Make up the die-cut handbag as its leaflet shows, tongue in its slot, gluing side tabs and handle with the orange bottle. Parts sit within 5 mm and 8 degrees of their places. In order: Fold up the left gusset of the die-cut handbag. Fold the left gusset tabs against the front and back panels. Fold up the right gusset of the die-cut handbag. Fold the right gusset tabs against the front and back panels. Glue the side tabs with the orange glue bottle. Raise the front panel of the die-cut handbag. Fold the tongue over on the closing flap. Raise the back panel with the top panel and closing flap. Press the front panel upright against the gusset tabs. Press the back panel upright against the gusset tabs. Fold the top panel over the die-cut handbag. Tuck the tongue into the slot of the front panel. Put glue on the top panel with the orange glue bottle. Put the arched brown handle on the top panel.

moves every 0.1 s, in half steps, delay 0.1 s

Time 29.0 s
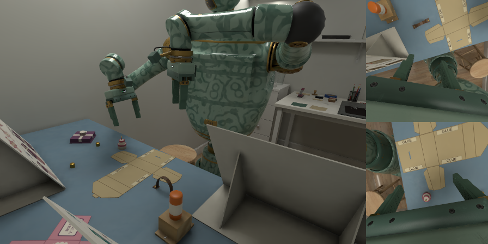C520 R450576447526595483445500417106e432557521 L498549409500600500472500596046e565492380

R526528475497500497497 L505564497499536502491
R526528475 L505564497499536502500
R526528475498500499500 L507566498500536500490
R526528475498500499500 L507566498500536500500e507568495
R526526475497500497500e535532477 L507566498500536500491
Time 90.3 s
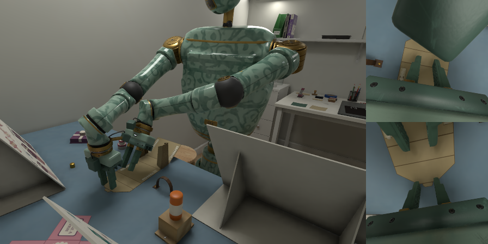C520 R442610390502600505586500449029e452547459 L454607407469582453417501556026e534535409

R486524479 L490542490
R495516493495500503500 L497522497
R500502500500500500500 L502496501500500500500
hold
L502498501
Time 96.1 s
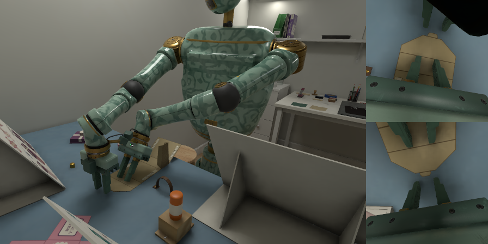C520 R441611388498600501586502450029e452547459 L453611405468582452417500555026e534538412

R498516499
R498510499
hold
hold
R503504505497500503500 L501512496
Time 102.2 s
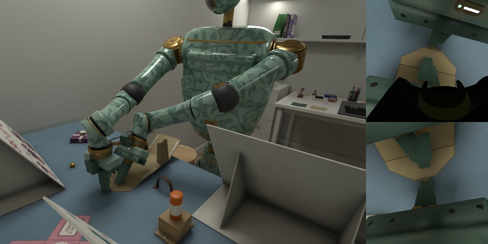C520 R442612391500600500583500445000e451550463 L450611399466579448416500555000e533538413

R502500501
hold
hold
hold
hold
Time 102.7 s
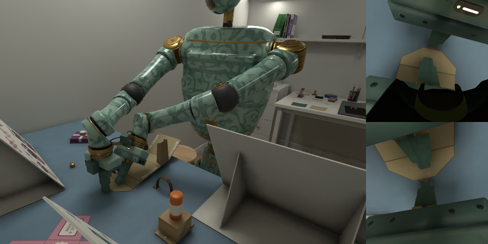C520 R442612391500600500583500445000e451551463 L450611399466579448416500555000e533538414

R499496502
R497494503500502500500 L502508501
R501494506504502498500
R502496507507502495500
R505498507511500493500
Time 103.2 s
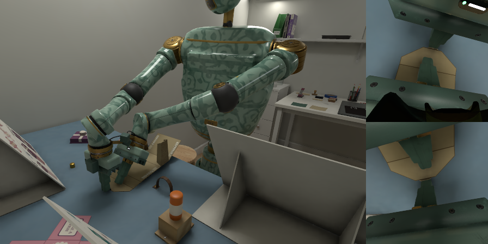C520 R442611392502600502583500444000e450550462 L450611399466579448416500555000e533538414

R508502509511500493500
R508504509512500492500
R505504509512500492500
R503504505
R500508503
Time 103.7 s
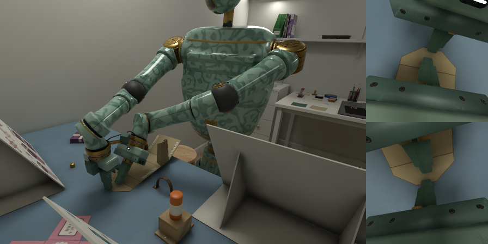C520 R444612394508599511583500444000e453548459 L450611399466579448416500555000e533538414

hold
hold
R500504500
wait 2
R500502500
R497496497495500503500
R494490492491500505500 L502506501
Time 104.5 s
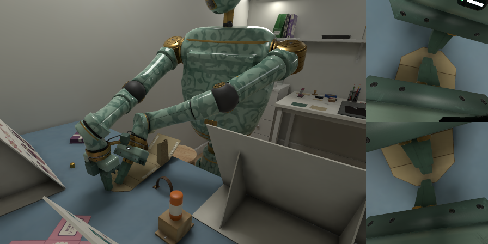C520 R444612393507599510583500444000e453548459 L450611399466579448416500555000e533538414

R490486487488500508500 L505496504
R490488484488500508500 L508484509504500498514
R490492487491500505500 L517482524508500496500e505482478
R494496492495500503500 L525488542511502493520
R497498495 L532496555512502492500
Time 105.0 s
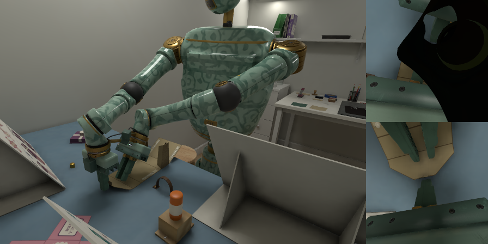C520 R441610390501600502583500444000e451549461 L453609404468582452417500555030e535536410

R500500497499500502500 L534502559513502490510
R500506500 L532506552513500490500
R500512503496500502500 L525510542512500492500
R502510501 L515514525
L508518512503500497500
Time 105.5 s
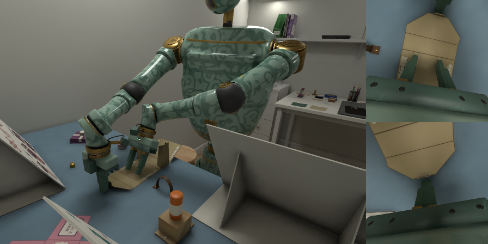C520 R441611390500600500583500444000e451550462 L460611416473588461417500556040e537537408

L502512504501500498500
hold
hold
hold
R505496509504500498500 L502506501
R510494516508500496500 L502508501
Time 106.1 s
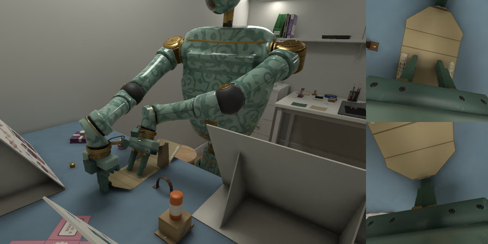C520 R442611390501600501583500444000e451550462 L460612416474588461417500556040e536538409

R510492516507500495500
R508492512508500494500
R508488512512500492500
R511482514516500490500
R515474520521498486500
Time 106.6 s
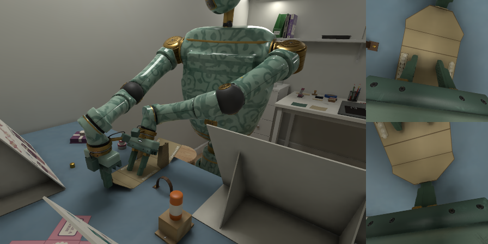C520 R444608394507599510583500444000e451548460 L460612416474588461417500556040e536538409

R517470527525498482500
R523468535528500482500
R525470539528500482500
R525480539521500486500
R523490535512500492500
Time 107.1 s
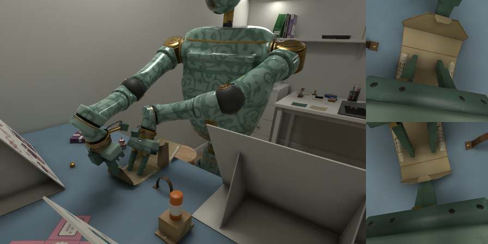C520 R450601403521593531583500444000e453545457 L460612416474588461417500556040e536538409

R520504532504500498500
R515516525496500502500
R510524516492500504500
R504526508489500507500
R500526503488500508500
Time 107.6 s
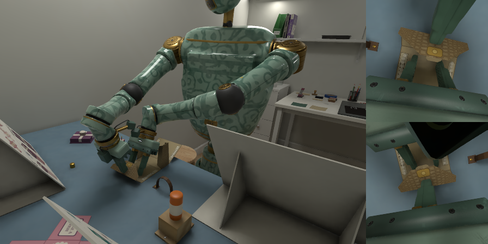C520 R453605408519594527583500444000e450552465 L460612416474588461417500556040e536538409

R498526499488500508500
R500530500492500506500
R502528501493500505500
R502518501
hold
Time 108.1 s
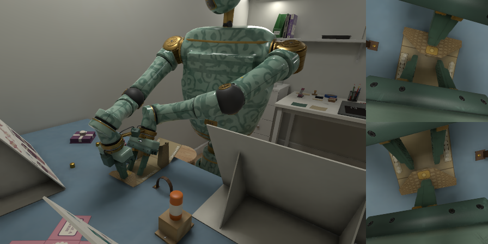C520 R453611407513597520583500444000e450557469 L460612416474588461417500556040e536538409

hold
hold
L500494500e498490496
L503476503500500500487
L512448517
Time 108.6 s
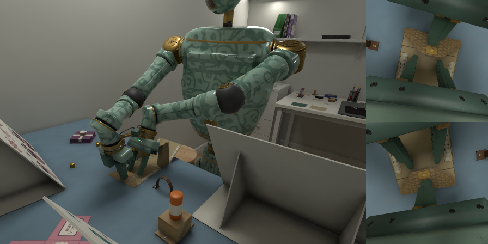C520 R453611407513597520583500444000e450557469 L460611416474588461417500556039e536538408

L525430539499498502497
L538442557497498503500
L547468569495500503500e494480498
L550498575491500505500e494512513
L548516571489500507500e505554525
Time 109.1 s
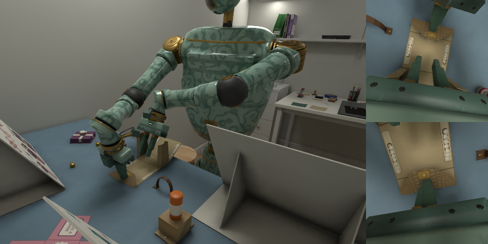C520 R453611407513597520583500444000e450557469 L468599429472587459417500556024e536531404

L537542553491498505500e519586534
R500500500 L523560535492498504500e525588539
L513558519495500503500e526574534
L506540508e523552522
L503522503499500502500e514528511
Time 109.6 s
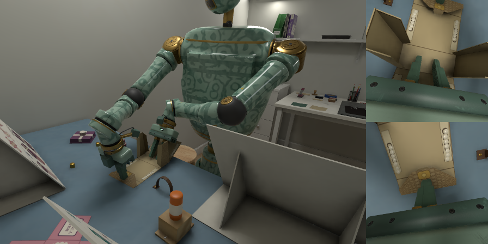C520 R453611407513597520583500444000e450557469 L475611439468582453417500556024e541549412

R502498501
R502484501503500497500
R502468501507500495500
R495460496
R490464487500500500500
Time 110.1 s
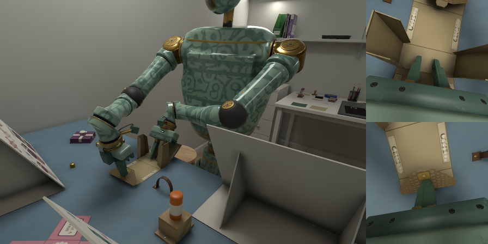C520 R453606407515596523583500444000e449554467 L475612439468582452417500556024e542552414

R479478472491500505500
R475498461481500513500
R478534469474500520500
R488560480471500520500 L500506500
R486548483480500512500 L490506490e506508502
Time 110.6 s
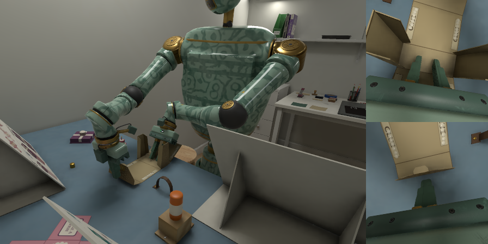C520 R448609400504600507583500444000e450557469 L475612439468582452417500556024e542552414

R478520477491500505500 L478506477e507510504
R472504472 L470506467e502502501
R472502472 L468506463
R472500472 L467506465
R475500474 L471506466
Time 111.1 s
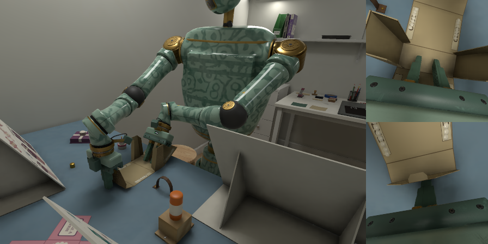C520 R442612394502600503583500444000e452552464 L469612433468582452417500556025e542552414

R486500483 L482506478
L492506488
hold
hold
R501500511504502498500
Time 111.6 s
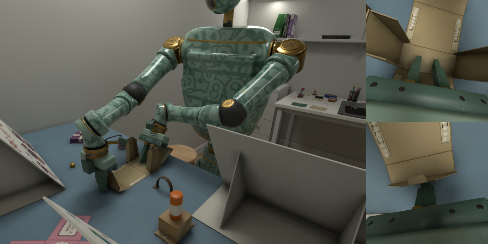C520 R440612392502600503583500444000e452550461 L466612430468582453417500556025e541551414

R505500519507504495500 L500508497
R505496519511504493500
R507490514514500489500
R510482516520500485500
R512470517523500485500
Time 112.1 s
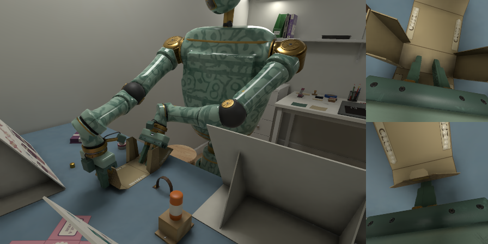C520 R441610395508599511582499443000e452549460 L466612430468582452417500556025e541551414

R516458521524498483500
R521452528524500483500
R528450538519500487500
R530450545512500492500e460520542
R534460553e438514560
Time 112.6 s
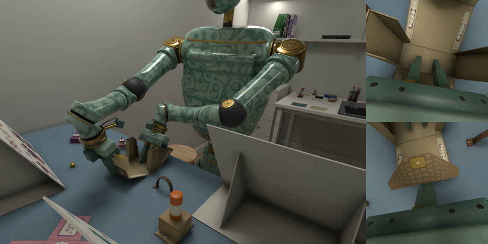C520 R446599402521594528582499443000e454544456 L466612430468582452417500556025e541551414

R537472559e432500564
R543484564507498495500e439490556
R542492563511500493500e449484543
R528496541e470486524
hold
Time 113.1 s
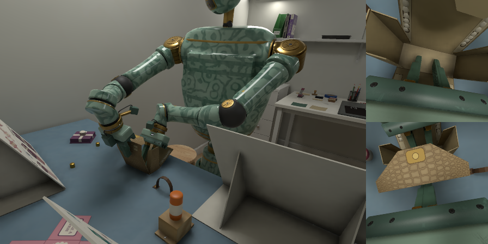C520 R456593417522592532582500443000e438545471 L466612430468582452417500556025e541551414

R503500503503500497500
hold
hold
R477510468488500508500
R455522438477502515530
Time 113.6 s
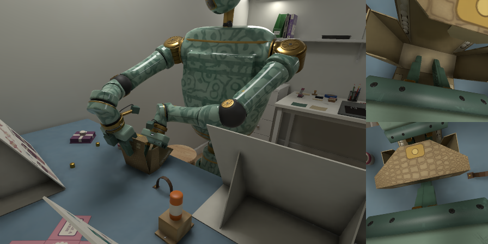C520 R456593417523592533582500443000e437544472 L466612430468582452417500556025e541551414

R446538424472502518500
R447548429471502520540
R456546443475500518530
R467534458480500515535 L501504498501500498507
R482520475 L510482513505500497500
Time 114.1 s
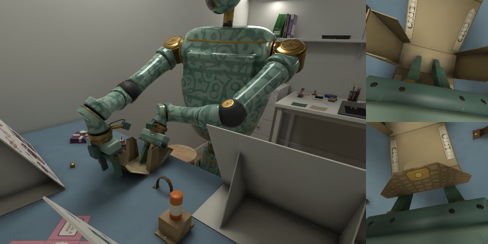C520 R444603400509599512582499442075e445549466 L466612430468582452417500556025e541551414

L519456531511502493520
R500500497497500503500 L526440550515504491500e498488490
L529444560517504488536e493488496
L508448553520502491500
L483450540524502496500
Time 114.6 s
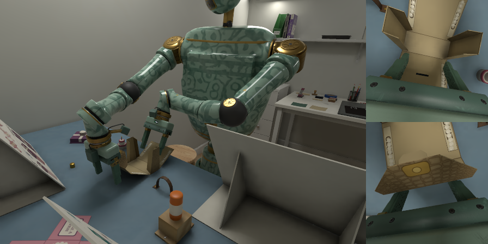C520 R442605398506599509582500442085e446550466 L471600442473590465418498558081e541549413

L461460522523502501500
L451472504519502502500
L445484473512500502500
L449492448
L471498453502500501500
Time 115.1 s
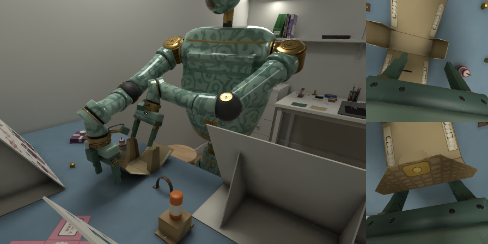C520 R442605398506599508582500442085e446550466 L461594441473594477418490557081e537546414

L495498468
L511498480
L513498487
L509500492
L504500498
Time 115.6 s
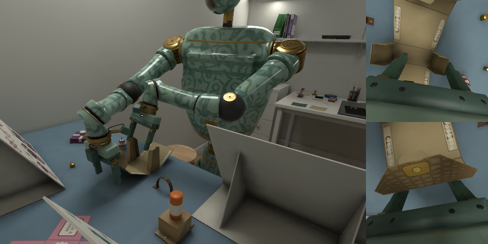C520 R442605398506599508582500442085e446550466 L460593434473594478419490557081e539545411

hold
hold
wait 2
R506500499 L506500499
R508500499 L508500499
L502500507
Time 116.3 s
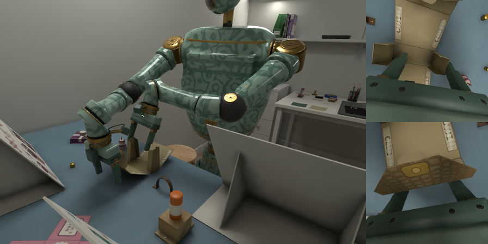C520 R443605398506599508582500442085e447550466 L461594434473594478419490557081e540545410

R503498500 L496500520
L512498546498500499500
L539500563498500496505
L564504568497500487500
L579510562499500479500e497502510
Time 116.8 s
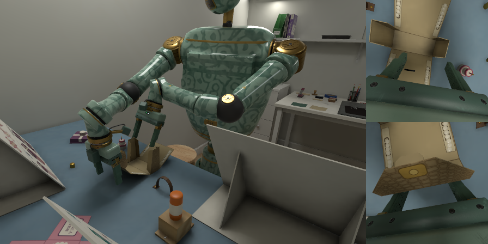C520 R443605398506599509582500442085e447550466 L466594444474594477418492557086e539547413

L584516556509502476500e504504498
L580520550516502480500e515514491
L562526541518500484500e519524495
L538532529516500487500
L517540514512500489500
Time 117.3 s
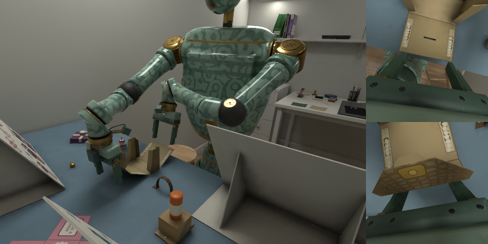C520 R443605398506599509582500442085e447550466 L484599456490599486418499558086e541550413

R502498504 L505540504508500494500
R510490513501500498500 L493518489
R520480526503500497500 L486490479499500502500
R528470541507500495500 L480474471493500505500
R535468552512498492500 L478470469489500507500
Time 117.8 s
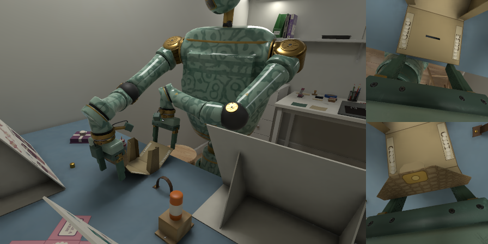C520 R447601403508599510581500442085e444551470 L482602454492599489418500558086e543552413

R540466556516498490500 L475470464487500510500
R540468556517500488500 L472470459486500511500
R538472554519500487500 L468474453483498512500
R535476552520500485500 L467478455481498513500
R530484543520500485500 L472486462481500513500
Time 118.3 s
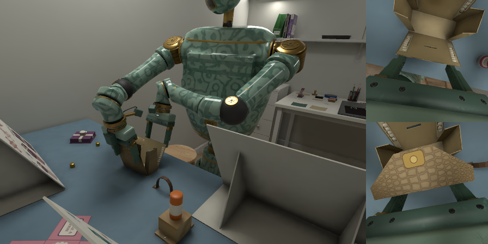C520 R456594416517596524582500442085e437548475 L475595443483595476418500557086e541547410

R525492533519500487500 L478492469483500512500
R518496525513500490500 L483496476488500508500
R515498520508500494500 L487498481493500505500
R510498516 L492500488
R508498509 L495500493499500502500
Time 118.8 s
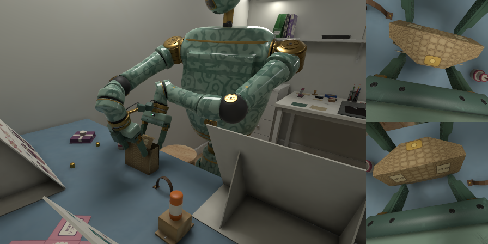C520 R461593422524592533582500442085e435546476 L471594437477592467418500557086e540546409

L498498496
R503500503 L500498497
hold
hold
hold
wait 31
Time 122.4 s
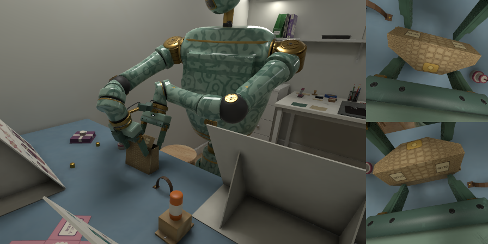C520 R461593423524592533582499442085e434545476 L470594436477592467418500557086e540546409

hold
R502500501 L500500500
R497500495 L505500507
R493500489 L508500512
hold
R498498496 L503498505
hold
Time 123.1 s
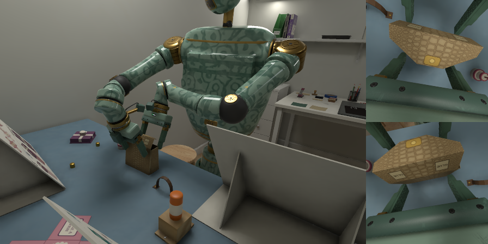C520 R460593421524591533582499442085e435545475 L471594438477591467418500557086e540546410

hold
R497470500487500510478 L508508512493500505468
R496440502475500518460 L515514523488500508460
R498424506468500523469 L518516528486502511460
R505432512469502522485e472480531 L517516524483500512460
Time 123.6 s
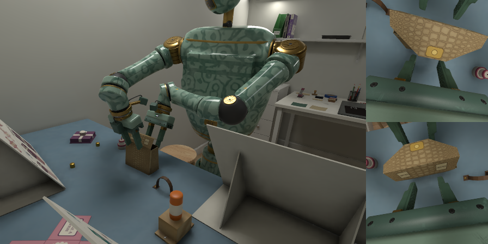C520 R460583422514597519582499442042e430541480 L474597441472588461418500558031e541548411

R520454529471502523500e477494541 L510516513480500515470
R532476547472500521500e483506546 L503512505480500515500e508526522
R525494539481500513500 L500506503487500510500e509524518
R510508516
R502514501
